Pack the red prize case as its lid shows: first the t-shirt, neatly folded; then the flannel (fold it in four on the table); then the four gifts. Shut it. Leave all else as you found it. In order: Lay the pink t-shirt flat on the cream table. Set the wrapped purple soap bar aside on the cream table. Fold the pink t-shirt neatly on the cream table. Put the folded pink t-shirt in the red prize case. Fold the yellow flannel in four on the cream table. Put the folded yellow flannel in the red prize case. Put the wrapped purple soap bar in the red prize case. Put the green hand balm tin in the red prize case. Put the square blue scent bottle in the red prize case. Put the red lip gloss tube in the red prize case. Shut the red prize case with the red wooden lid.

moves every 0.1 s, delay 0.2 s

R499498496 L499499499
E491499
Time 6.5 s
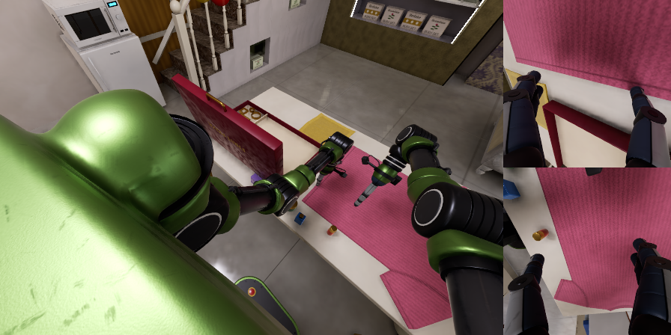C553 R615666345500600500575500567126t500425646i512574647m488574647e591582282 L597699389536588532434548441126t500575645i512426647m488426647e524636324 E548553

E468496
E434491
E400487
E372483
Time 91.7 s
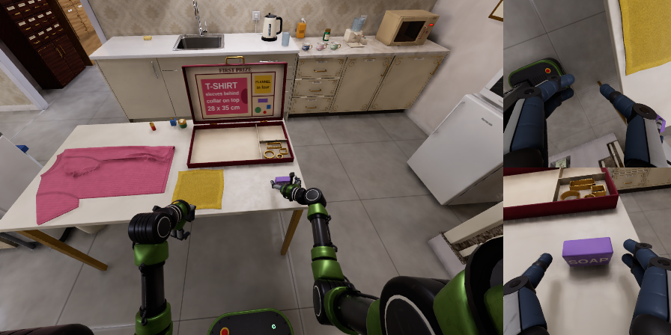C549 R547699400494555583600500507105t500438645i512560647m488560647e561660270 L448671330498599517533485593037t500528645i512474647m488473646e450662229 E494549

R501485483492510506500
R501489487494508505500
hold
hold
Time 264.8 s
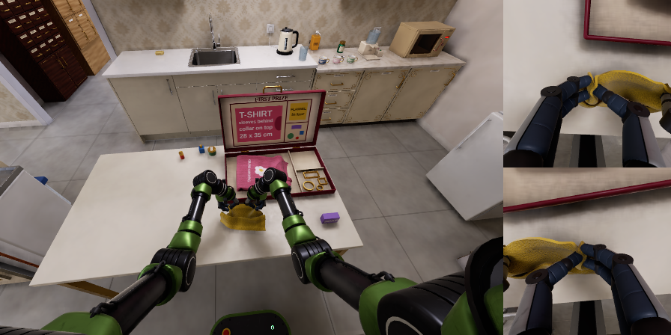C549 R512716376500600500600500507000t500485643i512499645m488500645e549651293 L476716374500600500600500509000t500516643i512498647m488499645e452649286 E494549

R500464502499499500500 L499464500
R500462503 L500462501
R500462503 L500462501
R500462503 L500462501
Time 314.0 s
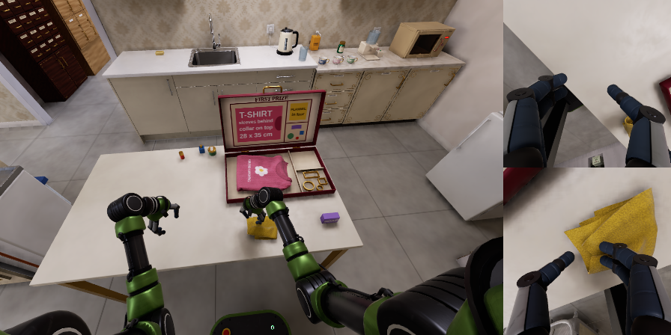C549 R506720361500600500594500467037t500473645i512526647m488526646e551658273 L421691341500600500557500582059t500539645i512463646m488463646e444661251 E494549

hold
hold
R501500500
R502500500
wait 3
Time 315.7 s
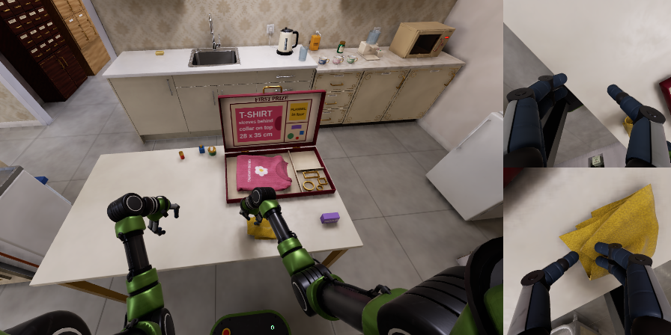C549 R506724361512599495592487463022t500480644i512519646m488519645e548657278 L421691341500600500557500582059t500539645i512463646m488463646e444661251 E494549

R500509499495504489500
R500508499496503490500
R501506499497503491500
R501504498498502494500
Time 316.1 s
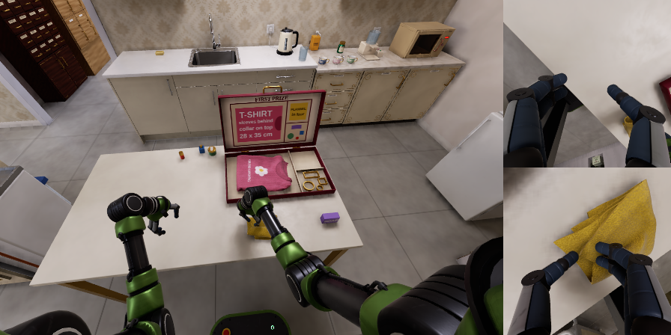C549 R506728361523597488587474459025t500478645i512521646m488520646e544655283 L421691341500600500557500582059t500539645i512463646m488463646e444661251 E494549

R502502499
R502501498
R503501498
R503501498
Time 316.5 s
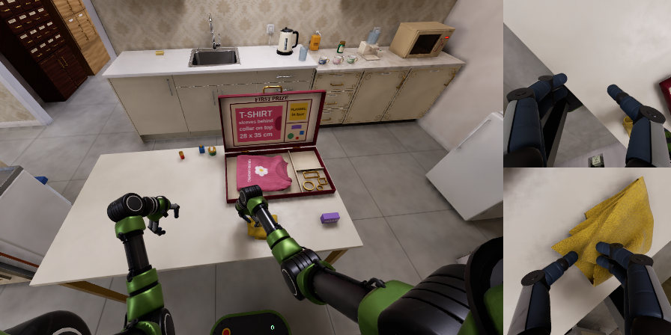C549 R507729361530594485584466458026t500478645i512521647m488521647e542653286 L421691341500600500557500582059t500539645i512463646m488463646e444661251 E494549

R503501498
R503500498
R504500498t500500501
R504500497
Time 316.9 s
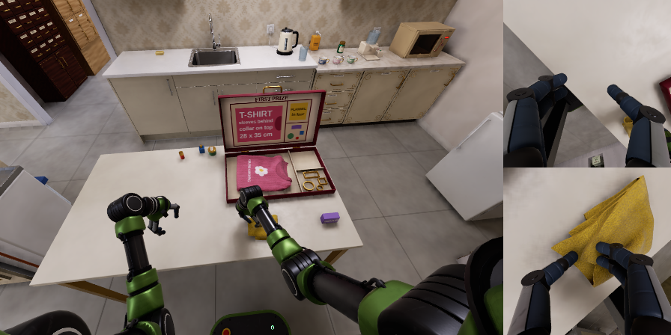C549 R507730361531594485584466458026t500478645i512521647m488521647e542653285 L421691341500600500557500582059t500539645i512463646m488463646e444661251 E494549

R504500497
R504500497
R504500497t500499500
R504500498
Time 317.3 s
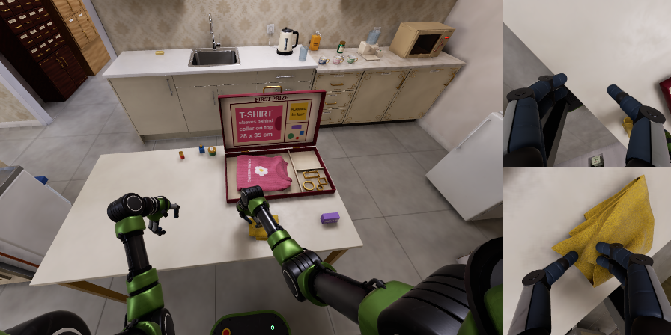C549 R508730360530594485584466458026t500478646i512521647m488521647e543654285 L421691341500600500557500582059t500539645i512463646m488463646e444661251 E494549

hold
hold
hold
hold
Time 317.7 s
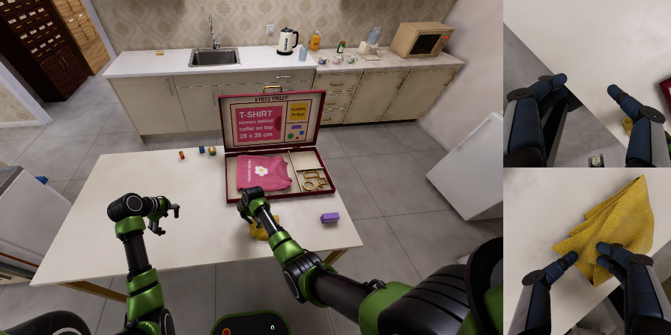C549 R509730360530594485584466458026t500478646i512521646m488521647e543654284 L421691341500600500557500582059t500539645i512463646m488463646e444661251 E494549

Rt500501500i500499500m500499500
Rt500505500i500495500m500495500
hold
Rt500505500i500495500m500495500
Rt500505500i500495500m500495500
Rt500505500i500495500m500495500
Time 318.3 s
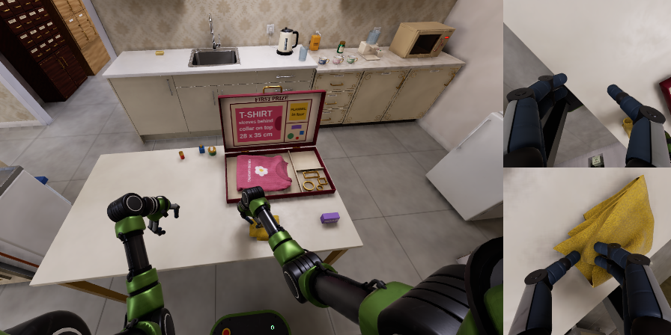C549 R509730360531594485584466458019t500482646i512518647m488517647e543654284 L421691341500600500557500582059t500539645i512463646m488463646e444661251 E494549

Rt500505500i500495500m500495500
Rt500505500i500494500m500494500
Rt500505500i500494500m500494500
Rt500505500i500494500m500494500
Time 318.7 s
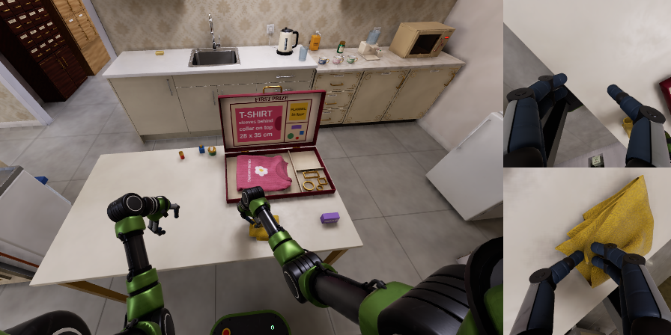C549 R509730360531594485584466458007t500488646i512513647m488512647e543654284 L421691341500600500557500582059t500539645i512463646m488463646e444661251 E494549

Rt500505500i500493499m500494499
Rt500506500i500493499m500493499
Rt500506499i500492499m500493499
Rt500502499i500494499m500493499
Rt500510495i500490496m500492496
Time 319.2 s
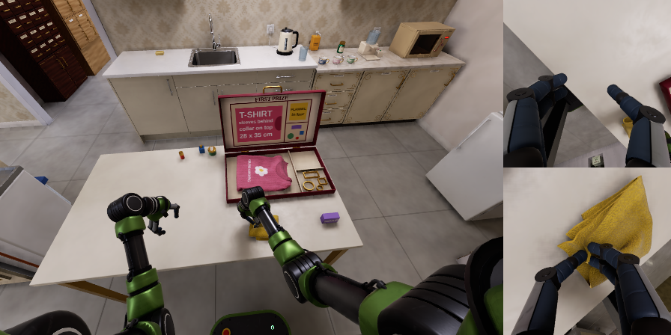C549 R509730360531594485584466458000t500491647i512509649m488507648e543654284 L421691341500600500557500582059t500539645i512463646m488463646e444661251 E494549

Rt500522489i500482491m500484492
Rt500531481i500475486m500477487
Rt500531480i500474485m500476486
Ri500479488
Rt500526482
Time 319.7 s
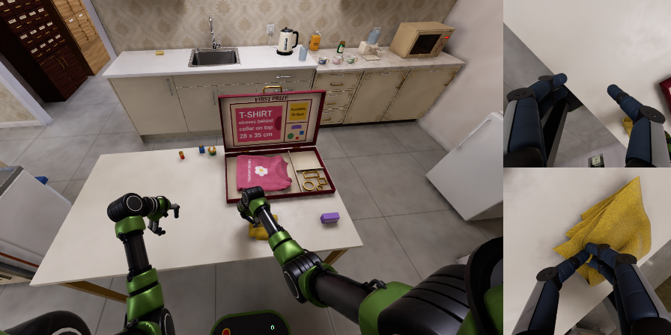C549 R509730360531594485584466458000t500496645i512503646m488505647e543654284 L421691341500600500557500582059t500539645i512463646m488463646e444661251 E494549

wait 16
R500497499
R500494500
R500493501
R500492502
R499493503
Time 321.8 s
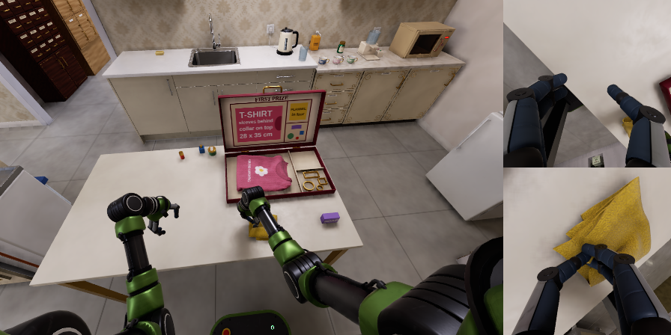C549 R509729360531594485584466458000t500497644i512501645m488505647e543654284 L421691341500600500557500582059t500539645i512463646m488463646e444661251 E494549

R499494504t500526483
R498495504
R498497505
R497497506
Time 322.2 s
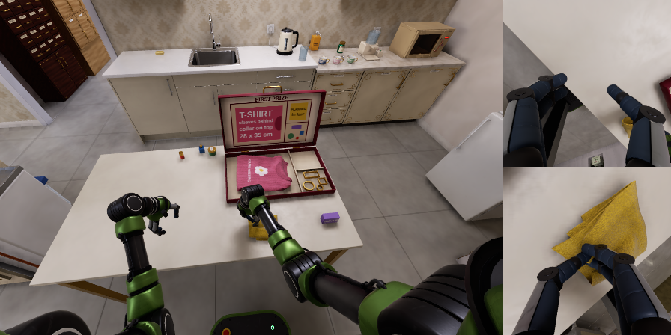C549 R509728361531594485584466458000t500497644i512501645m488505647e543654285 L421691341500600500557500582059t500539645i512463646m488463646e444661251 E494549

R496498508
R496499509
R495499509
R495499509
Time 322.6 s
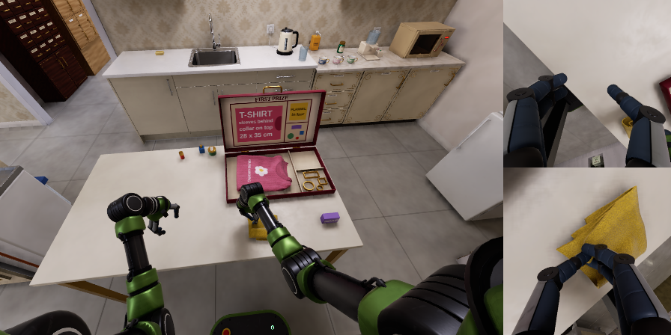C549 R508727363531594485584466458000t500497644i512501645m488505647e542652287 L421691341500600500557500582059t500539645i512463646m488463646e444661251 E494549

R496499508
R496500508
R496501508
R497502507
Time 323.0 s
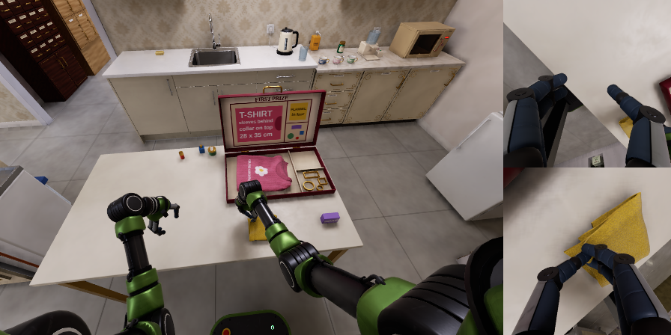C549 R506727366531594485584466458000t500497644i512501645m488505647e540650291 L421691341500600500557500582059t500539645i512463646m488463646e444661251 E494549

R497503507
R497504506
R498505505
R498504503
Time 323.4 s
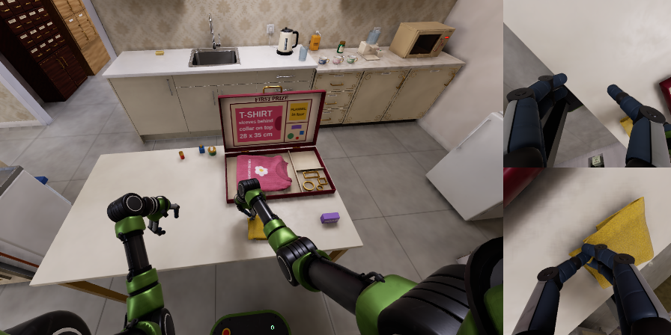C549 R505727368531594485584466458000t500497644i512501645m488505647e539649293 L421691341500600500557500582059t500539645i512463646m488463646e444661251 E494549

hold
R500500500
hold
hold
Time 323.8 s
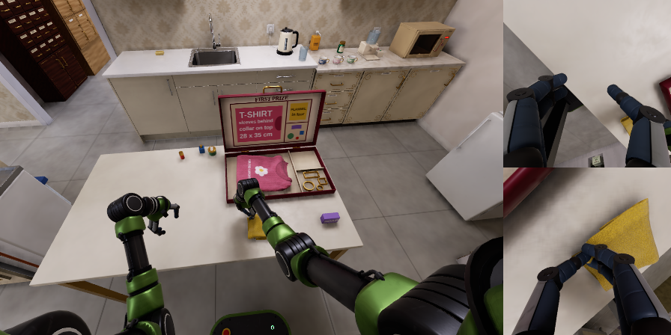C549 R504729370531594485584466458000t500497644i512501645m488505647e538647295 L421691341500600500557500582059t500539645i512463646m488463646e444661251 E494549

R500499500t500522485i500485491m500480489
Rt500506494i500500497m500495495
R499499500t500485500i500516501m500513499
R498499500t500480501i500520501m500519500
R498499500t500475503i500520503m500521502
R498499501t500485502m500513501
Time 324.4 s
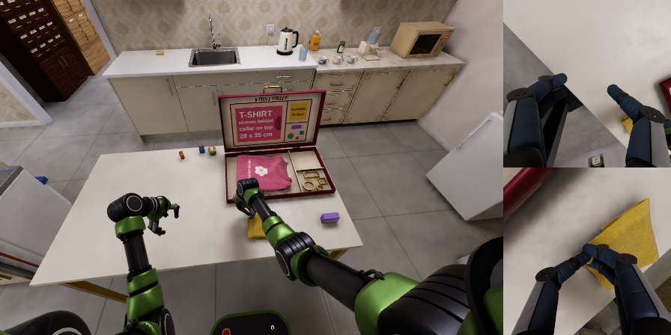C549 R504729370531594485584466458000t500492643i512507645m488509645e537647296 L421691341500600500557500582059t500539645i512463646m488463646e444661251 E494549

R498499501t500495501i500506501m500505501
R498498501
R498498500m500499500
R498497500
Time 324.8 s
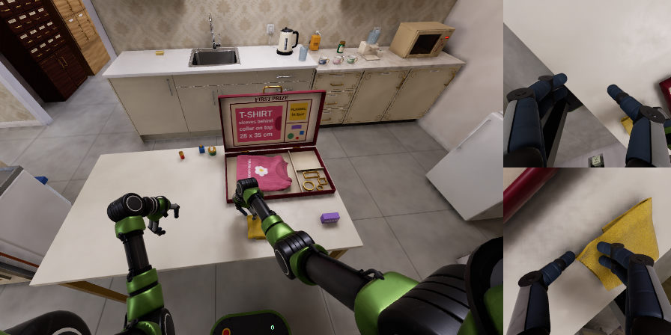C549 R503729370531594485584466458034t500473646i512523647m488525647e537646296 L421691341500600500557500582059t500539645i512463646m488463646e444661251 E494549

R498497500
R498497500
R498497501
R498497500
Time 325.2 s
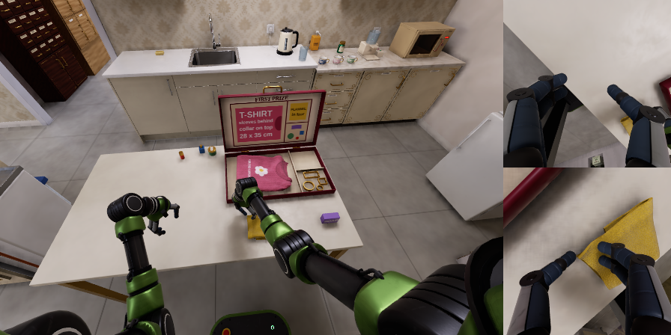C549 R502728371531594485584466458032t500475646i512524647m488524647e536646297 L421691341500600500557500582059t500539645i512463646m488463646e444661251 E494549

R499497500
hold
hold
hold
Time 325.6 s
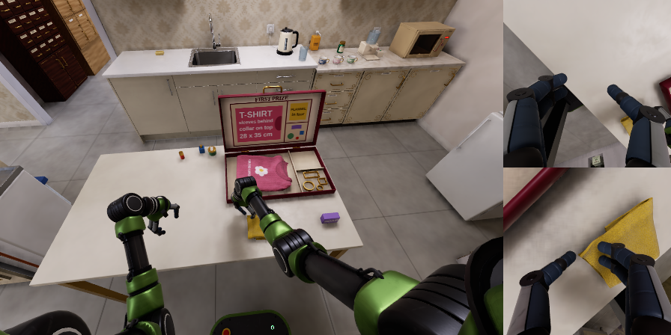C549 R501728371531594485584466458032t500475646i512524647m488524647e536645297 L421691341500600500557500582059t500539645i512463646m488463646e444661251 E494549

hold
R501496499t500492500i500508500m500508500 Lt500499500i500501500m500501500
R501494499t500487500i500513500m500513500 L502499499500502500500t500492499i500506499m500506499
R501491499 L503500500500503500500t500497500i500503500m500503500
R501490499 L505500500500504500500t500493499i500506499m500506499
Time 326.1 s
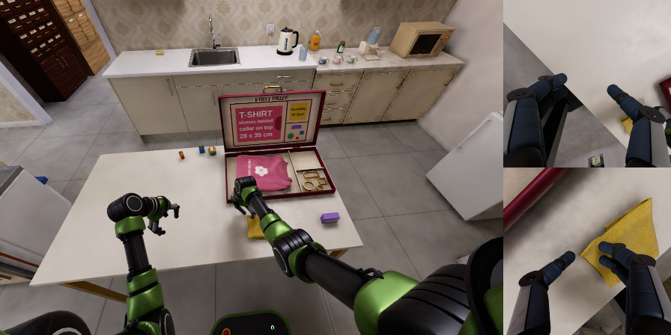C549 R501727371531594485584466458039t500471646i512527647m488527647e536645297 L421691341500600500557500582059t500539645i512463646m488463646e444661251 E494549

R501489499500501501500 L507500500500504500500t500484497i500513498m500513498
R501489499500503501500 L508500500500505500500t500496500i500503500m500503500
R501489500500504502500 L509500500500505500500t500504501i500497501m500497501
R501489499501506502500 L510500500500505500500
